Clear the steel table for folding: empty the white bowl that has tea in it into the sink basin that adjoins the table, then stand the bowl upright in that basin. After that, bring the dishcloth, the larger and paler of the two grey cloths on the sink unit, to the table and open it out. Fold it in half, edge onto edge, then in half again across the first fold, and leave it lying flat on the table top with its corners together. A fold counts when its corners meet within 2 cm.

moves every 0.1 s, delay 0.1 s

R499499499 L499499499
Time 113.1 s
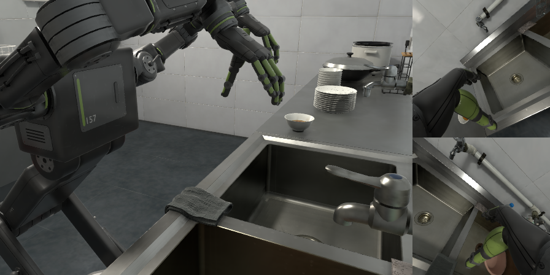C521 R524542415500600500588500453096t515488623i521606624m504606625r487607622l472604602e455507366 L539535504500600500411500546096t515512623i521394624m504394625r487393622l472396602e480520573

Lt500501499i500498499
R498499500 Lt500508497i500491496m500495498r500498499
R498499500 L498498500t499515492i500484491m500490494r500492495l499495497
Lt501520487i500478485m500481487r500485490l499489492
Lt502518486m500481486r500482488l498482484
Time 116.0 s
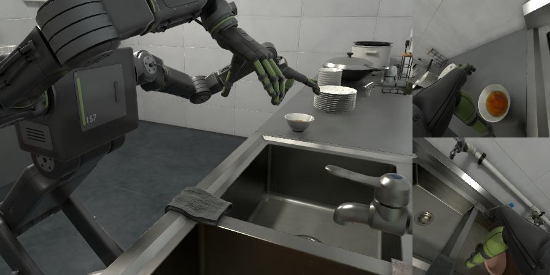C521 R524542415500600500588500453096t515488623i521606624m504606625r487607622l472604602e455507366 L591581557514599503403514482096t515537606i521370607m504370608r487369605l470377586e494572561

L501501504
L499498501
hold
L499499499
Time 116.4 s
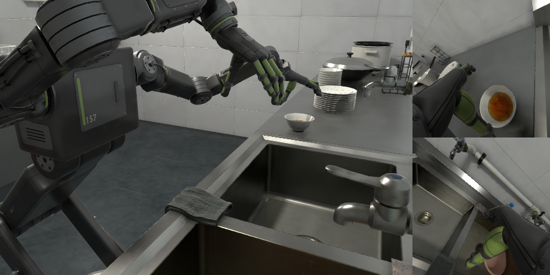C521 R524542415500600500588500453096t515488623i521606624m504606625r487607622l472604602e455507366 L594583559515599503404516478096t515537606i521370607m504370608r487369605l470377586e494572560

L498506497
L497514495
L497521494
L497524495
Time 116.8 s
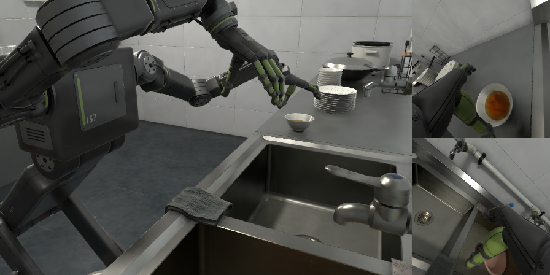C521 R524542415500600500588500453096t515488623i521606624m504606625r487607622l472604602e455507366 L593588558515599503404516478096t515537606i521370607m504370608r487369605l470377586e493574560

L498524497
L498523499
L498521499
L499518499
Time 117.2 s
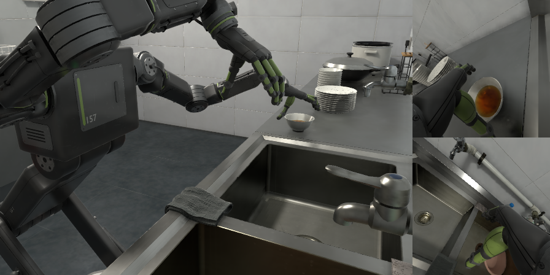C521 R524542415500600500588500453096t515488623i521606624m504606625r487607622l472604602e455507366 L593599557515599503404516478096t515537606i521370607m504370608r487369605l470377586e491580558

L499511499
hold
hold
hold
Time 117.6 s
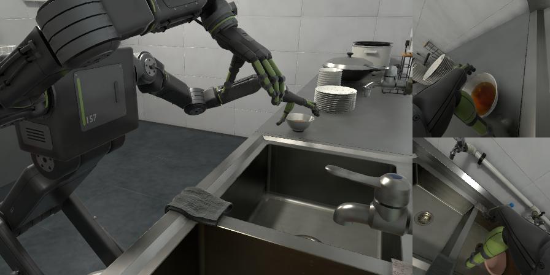C521 R524542415500600500588500453096t515488623i521606624m504606625r487607622l472604602e455507366 L593603557515599503404516478096t515537606i521370607m504370608r487369605l470377586e489582558

L499498500
hold
Lt500495505i500506505m500505504r500506505l502505506
hold
Lm500505504l502505506
Lt500497503i500505504m500504504r500505504l501505505
Lt500497502i500505504m500504504r500505504l500505505
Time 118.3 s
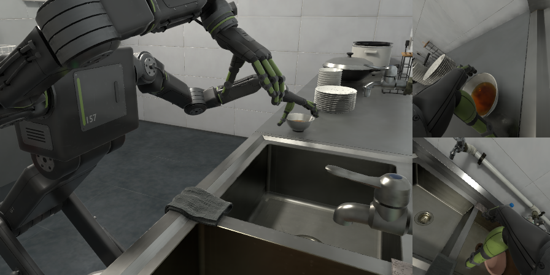C521 R524542415500600500588500453096t515488623i521606624m504606625r487607622l472604602e455507366 L593603557515599503404516478096t515532610i521376612m504375612r487375609l472382592e490582558

Lt500497503i500505504m500505504r500505504l500505504
Lt500497502i500505504m500505504r500505504l500505504
Lt500497502i500505504m500505504r500505504l500505503
Lt500497502i500506504m500505504r500505504l500505504
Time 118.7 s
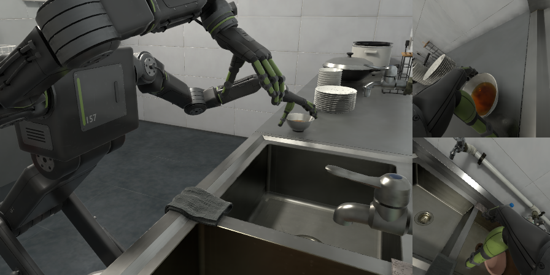C521 R524542415500600500588500453096t515488623i521606624m504606625r487607622l472604602e455507366 L593603557515599503404516478096t515529613i521381616m504379616r487380613l472388596e490582558

Lt500496502i500501500m500506503r500506504l500505504
Lt500495503m500506503r500507504l500505504
Lt500495503m500506503r500507503l500505503
Lt500495503m500501500r500507503l500504502
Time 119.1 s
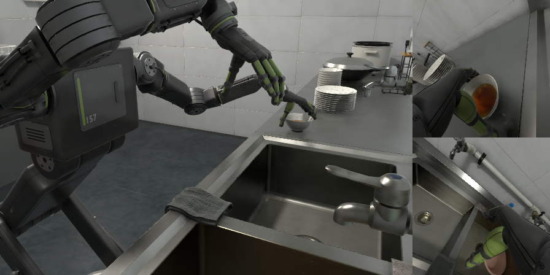C521 R524542415500600500588500453096t515488623i521606624m504606625r487607622l472604602e455507366 L593603557516599503404516478096t515524616i521384618m504386621r487387619l472394601e490582558

Lt500495502m500499499r500506502
Lt500496502r500499500
Lt500489503i500507503m500505502r500501500l500496498
Lt500473505i500515505m500511503r500504501
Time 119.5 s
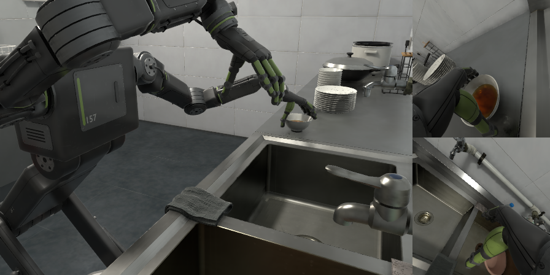C521 R524542415500600500588500453096t515488623i521606624m504606625r487607622l472604602e455507366 L593603557515599503404516478096t515519619i521383617m504387621r487392621l472398603e489582558

Lt501458504i499523507m500515504r500507502
Lt500462502m500515502r501508502
Li499522506m500517503r501510502l500501500
Lt499467502
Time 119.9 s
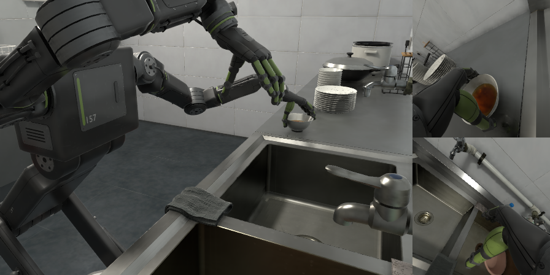C521 R524542415500600500588500453096t515488623i521606624m504606625r487607622l472604602e455507366 L593603557515599503404516478096t517507622i521387619m504389623r486391620l472394601e490582558

Lt498469502i500523506r502510503
Lt497469502
hold
hold
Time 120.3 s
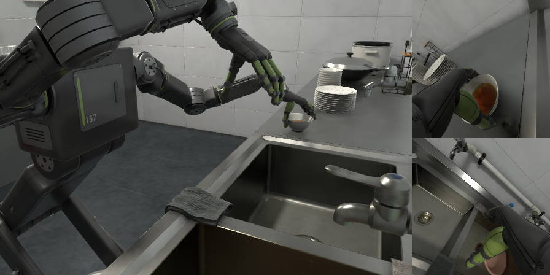C521 R524542415500600500588500453096t515488623i521606624m504606625r487607622l472604602e455507366 L593603557515599503404516478096t517507623i520386619m503388623r486390620l472396602e490582558

Lt496467501m501519503r503513503
hold
hold
hold
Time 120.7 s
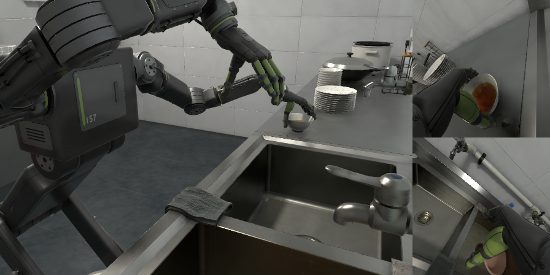C521 R524542415500600500588500453096t515488623i521606624m504606625r487607622l472604602e455507366 L593603557515599503404516478096t517507623i521385619m504386623r486389620l472395601e490582558

Lt495468500
hold
hold
L499497500
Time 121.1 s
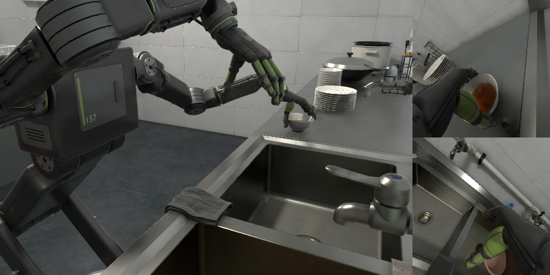C521 R524542415500600500588500453096t515488623i521606624m504606625r487607622l472604602e455507366 L593603557515599503404516478096t517506623i521385619m504386623r486388620l472395601e490582558

L499492500
L499486500t494470500r503515504
L499481499
L498480499
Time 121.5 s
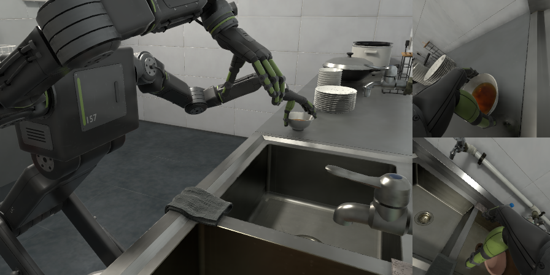C521 R524542415500600500588500453096t515488623i521606624m504606625r487607622l472604602e455507366 L593601557515599503404515478096t517506623i521385619m504386622r487388620l472395601e490581558

L498482500
L499486500
hold
L498497499
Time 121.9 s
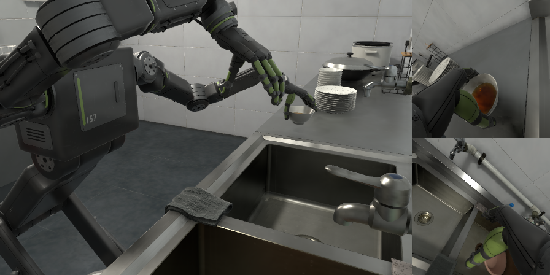C521 R524542415500600500588500453096t515488623i521606624m504606625r487607622l472604602e455507366 L593595557515599503404516478096t516505623i521385619m504386622r487388620l472395601e491578559

Lt493470500i500526507r503517504
hold
hold
hold
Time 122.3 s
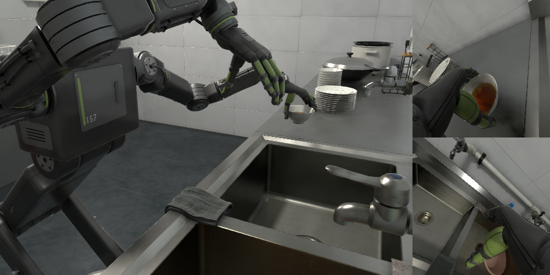C521 R524542415500600500588500453096t515488623i521606624m504606625r487607622l472604602e455507366 L593594557515599503404516478096t515505623i521385619m504386622r487388620l472395601e491578559

L498497499
L498496499
Lt495471500r503518504
hold
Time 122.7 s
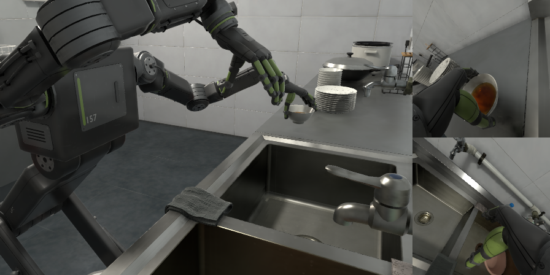C521 R524542415500600500588500453096t515488623i521606624m504606625r487607622l472604602e455507366 L593594557515599503404516478096t515505623i521385619m504386622r487388620l472395601e491578559

hold
L499497493
L500497485
L502496475
